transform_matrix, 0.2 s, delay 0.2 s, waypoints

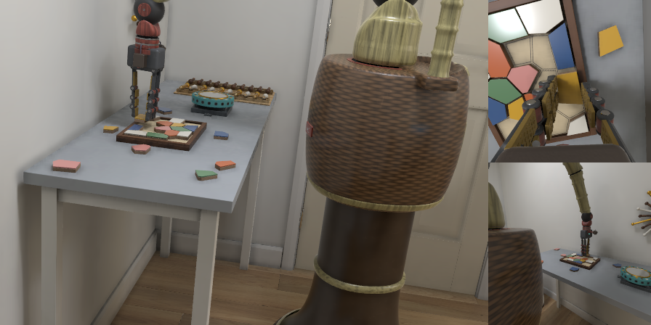R 632 -187 56, 1 0 -100, 91 -42 1, 34. Base. Camera 601 1467 457, -15 -94 -30, -99 13 10
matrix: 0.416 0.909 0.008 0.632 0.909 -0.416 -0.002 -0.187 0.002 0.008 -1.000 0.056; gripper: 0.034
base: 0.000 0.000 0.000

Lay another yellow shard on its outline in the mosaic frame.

matrix: 0.419 0.908 0.006 0.631 0.908 -0.419 -0.003 -0.187 0.000 0.007 -1.000 0.043; gripper: 0.033
